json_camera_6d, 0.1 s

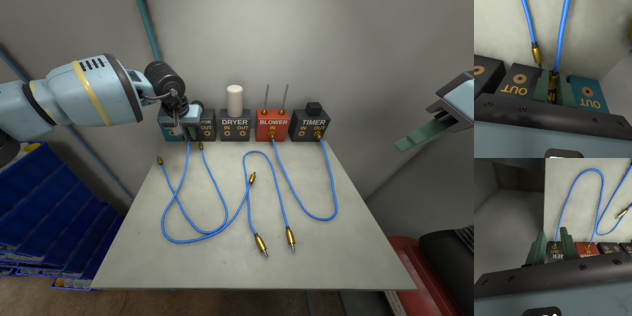R 326 -29 296, -8 48 87, -95 22 -21, 25. L -163 -78 551, 1 46 89, -100 0 2, 15. Base. Head 0 45. Camera 382, 0 -70 -71
{"right": {"position": [0.326, -0.029, 0.296], "rotation": [0.299, 0.848, -0.438, -0.951, 0.225, -0.215], "gripper": 0.025}, "left": {"position": [-0.163, -0.078, 0.551], "rotation": [-0.011, 0.887, -0.462, -1.000, -0.003, 0.017], "gripper": 0.015}, "base": [0.000, 0.000, 0.000], "head": [0.000, 0.793]}

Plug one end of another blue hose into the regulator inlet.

{"right": {"position": [0.326, -0.030, 0.299], "rotation": [0.299, 0.846, -0.441, -0.951, 0.224, -0.216], "gripper": 0.025}, "left": {"position": [-0.165, -0.095, 0.564], "rotation": [-0.007, 0.907, -0.422, -1.000, 0.000, 0.016], "gripper": 0.000}, "base": [0.000, 0.000, 0.000], "head": [0.000, 0.793]}
